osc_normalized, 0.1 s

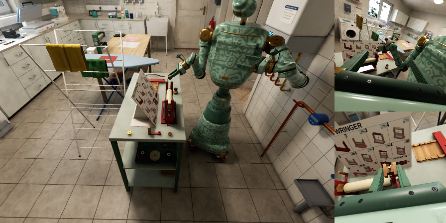R 404 -367 267, 35 -68 -65, -88 -47 2, 32. L 438 103 494, -21 -98 -7, -97 20 9, 110. Base. Camera 1402 141 834, -68 -36 -64, -49 87 2

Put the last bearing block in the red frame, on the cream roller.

[0.002, 0.001, -0.045, 0.000, 0.000, 0.000, 0.59, 0.000, 0.000, 0.000, 0.000, 0.000, 0.000, -1.00, 0.000, 0.000, 0.000]
